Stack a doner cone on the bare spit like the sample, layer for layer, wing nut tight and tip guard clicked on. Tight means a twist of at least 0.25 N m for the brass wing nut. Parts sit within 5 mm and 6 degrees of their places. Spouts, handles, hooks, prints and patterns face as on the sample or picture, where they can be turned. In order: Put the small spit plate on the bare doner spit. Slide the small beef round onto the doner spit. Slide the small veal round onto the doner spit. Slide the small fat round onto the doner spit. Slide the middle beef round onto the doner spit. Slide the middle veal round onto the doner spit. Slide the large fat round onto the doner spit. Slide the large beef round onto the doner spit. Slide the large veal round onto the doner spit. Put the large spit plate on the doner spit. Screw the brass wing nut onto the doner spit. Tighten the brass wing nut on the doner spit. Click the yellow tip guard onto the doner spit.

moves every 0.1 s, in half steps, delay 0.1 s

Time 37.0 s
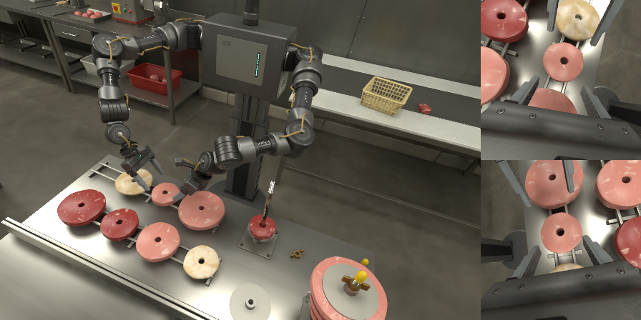C541 R437688425553582480464501407081e392596495 L461688417446582518532500595082e556626424

R498502502 L494500502
L500500500500500500500
R500500500 L500500500
hold
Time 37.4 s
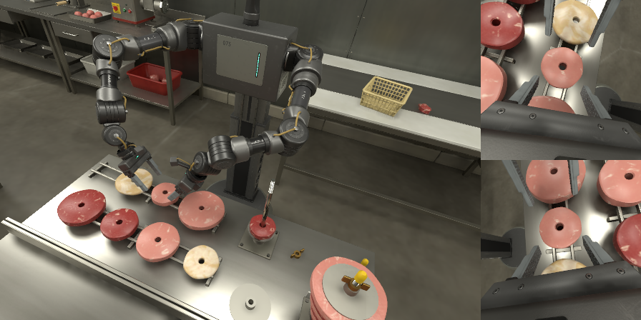C541 R436689426554582480466500406081e391596495 L458689417446582519534501594082e553626424

hold
hold
hold
hold
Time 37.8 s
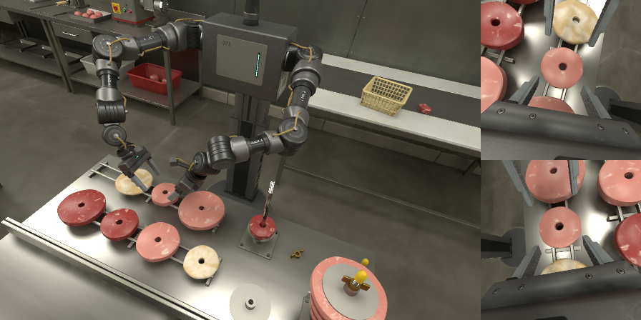C541 R435689426554582480466500406081e391596495 L458689417446582519534500594082e553626424

hold
R500508500 L500508500
R500518500 L500520500
R500534500 L502538500
R500546498 L502550500
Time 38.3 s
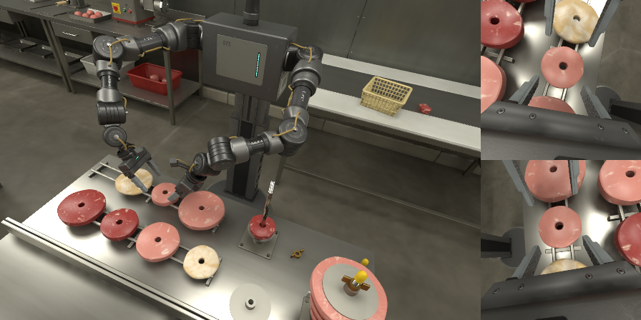C541 R435691426554582480466500406081e392598495 L458690417446582519534501594082e553626425

R500548500 L500550500
R500538500 L498538500
R504524500 L496524502
R510512499e504518498 L494512504
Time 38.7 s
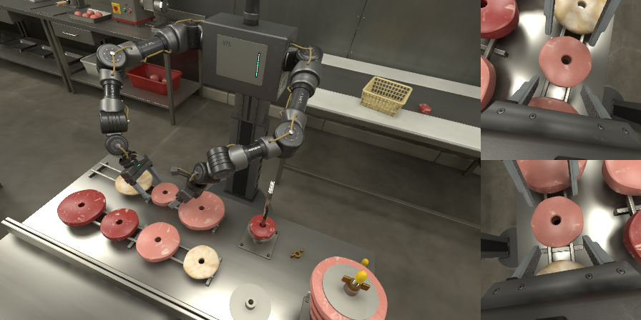C541 R435699426554582481466500406081e394604493 L458700417446582519534500594082e551631427

R514502495 L488502505
R516500493500500500497 L484500505500500500497
R514498495500500500496 L484498503
R510500499 L490498501
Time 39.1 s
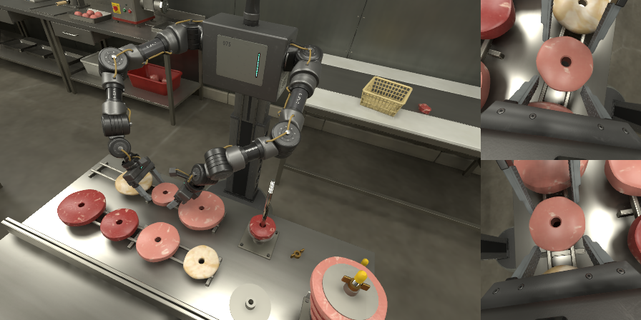C541 R438701425554582480466500406082e395606492 L456701418446582519534500594082e549631428

L490498503500500502508
L490498505500500502508
hold
R512500499500500498497
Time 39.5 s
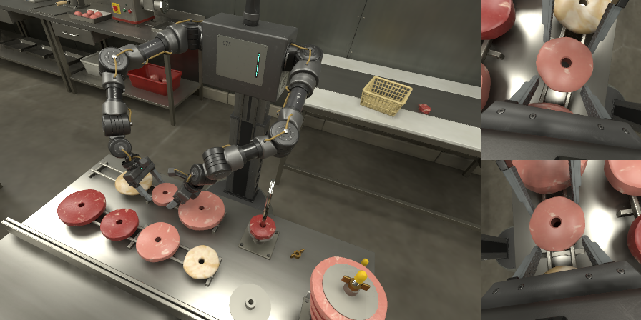C541 R437701425553582480466500406079e395606492 L456701418447583519534500594081e548631428

R512500499500500498496
R512500497500498498508
hold
R510498497498498498508
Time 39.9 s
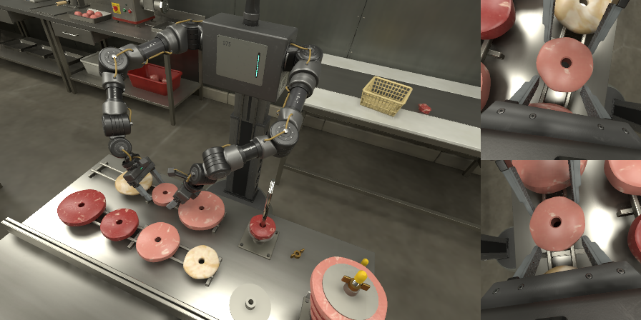C541 R437701425553583481465500406077e395606492 L456701418447583519534500594080e548631428

L490498505502502504508
hold
hold
R512494499 L492494506
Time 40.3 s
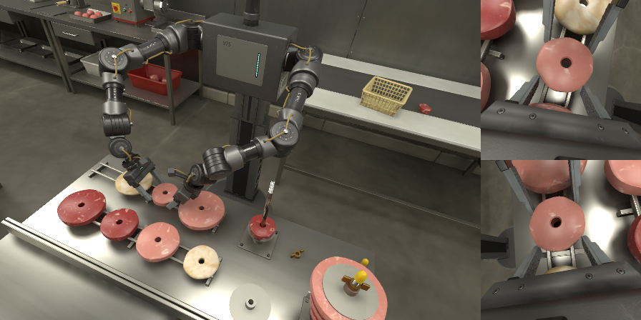C541 R437701425553583481465500406077e395606492 L456701418447583519534500594080e548631428

R512488499 L492488506
R510474497 L492472506
R512460497 L494458506
R524448495 L504446504
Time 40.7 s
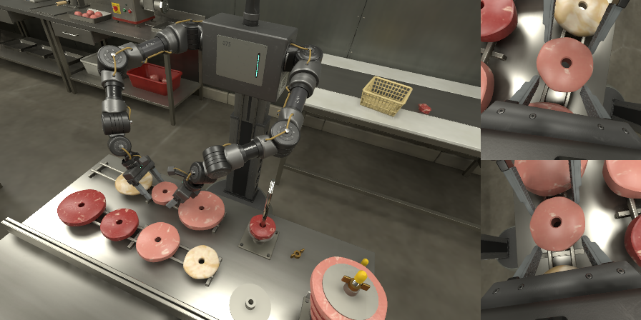C541 R437698425553583481465500406077e395605493 L456698418447583519534500594080e548630427

R538438492 L518438499
R563428487 L542428494
R583420482500498496500 L561420487
R595416479 L575416486
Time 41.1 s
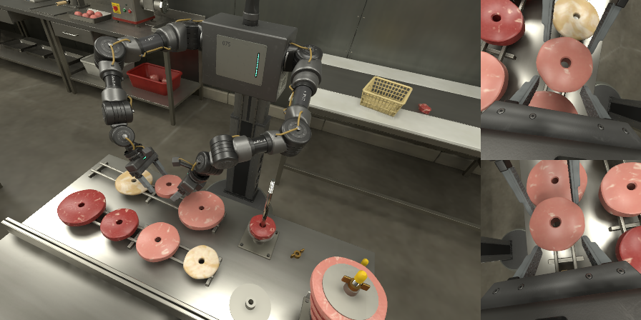C541 R444686423553583480465500406077e394597492 L463686416447583519534500594080e555625423

R599414479 L577414484
R599416479498498496500 L577414484e579450480
R597418481 L575416486e579444484
R597418483498498498500 L575416486500502502500e581432488
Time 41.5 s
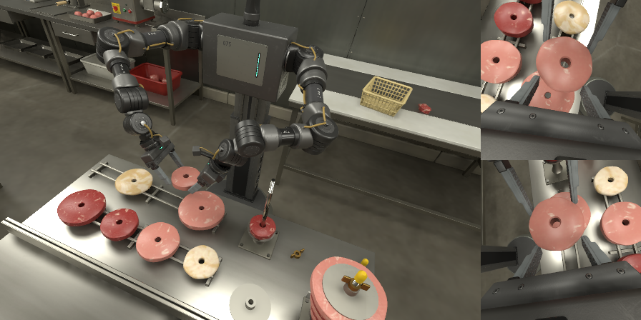C541 R461669418553583480464500407077e400588488 L480670412447583519534500594080e572617418

R599418483 L577418486e578436494
R603416483498498496500 L579418484502504504500e580428500
R605418483498498496500 L581420486e578432502
R605420485498498496500 L581420486e578432510
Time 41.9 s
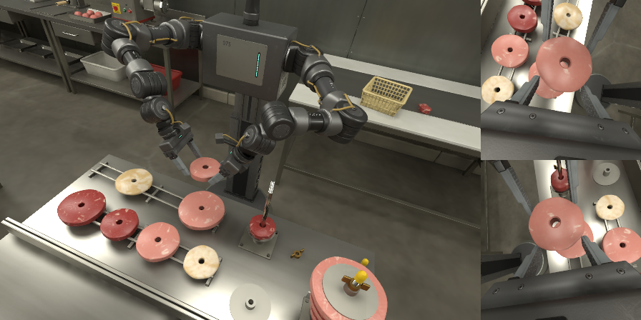C541 R479653415553582479463500407077e409578483 L498654408447583520536500593080e589603417

R603422485498498498500 L581420488502502502500e573436514
R605422487498500496500 L583420490502504502500e573432520
R605426489 L583426492e569434526
R607426492 L584428494e568436532
